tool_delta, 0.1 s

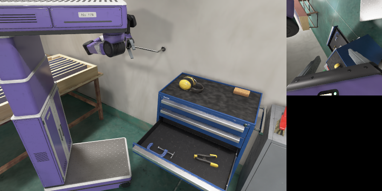R -82 491 1487, 32 57 -76, -18 82 54, 107. Camera 1015, 1 52 85, 100 -1 0

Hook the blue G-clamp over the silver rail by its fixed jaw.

R488482530514511495500
